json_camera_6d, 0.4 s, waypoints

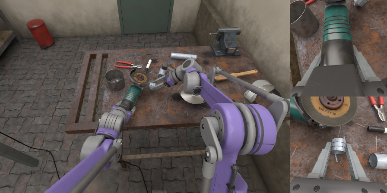R 47 -61 839, -66 25 71, 28 -79 54, 35. L -87 47 747, 10 -19 98, 93 38 -2, 59. Camera 665, 0 -59 -80
{"right": {"position": [0.047, -0.061, 0.839], "rotation": [-0.703, -0.551, -0.450, 0.278, -0.794, 0.540], "gripper": 0.035}, "left": {"position": [-0.087, 0.047, 0.747], "rotation": [0.365, -0.905, -0.219, 0.925, 0.378, -0.022], "gripper": 0.059}}

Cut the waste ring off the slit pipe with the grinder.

{"right": {"position": [0.048, -0.062, 0.840], "rotation": [-0.643, -0.697, -0.316, 0.270, -0.593, 0.759], "gripper": 0.025}, "left": {"position": [-0.083, 0.057, 0.754], "rotation": [0.198, -0.953, -0.229, 0.951, 0.243, -0.192], "gripper": 0.050}}
